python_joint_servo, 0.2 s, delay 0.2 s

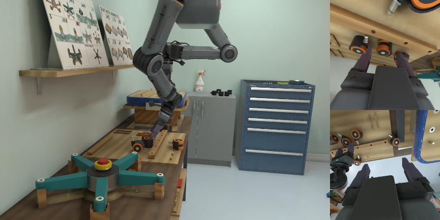R joints -43 16 -2 141 58 -102 -45, 170 -330 312, 0 0 -100, 0 -100 0, 94. L joints 26 -4 -114 69 -12 -78 -45, 201 -91 87, 46 9 -88, -19 98 0, 74. Torso joints 661. Base. Camera -42 1246 474, 14 -97 -19, -99 -14 3
right.servo_j([-0.758, 0.279, -0.040, 2.460, 1.021, -1.774, -0.789])
right.gripper.move(0.094)
left.servo_j([0.458, -0.078, -1.992, 1.203, -0.213, -1.362, -0.780])
left.gripper.move(0.074)
torso.move(0.661)
base.move(0.000, 0.000, 0.000)

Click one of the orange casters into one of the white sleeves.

right.servo_j([-0.758, 0.278, -0.039, 2.460, 1.021, -1.775, -0.791])
left.servo_j([0.455, -0.082, -1.987, 1.187, -0.217, -1.347, -0.785])
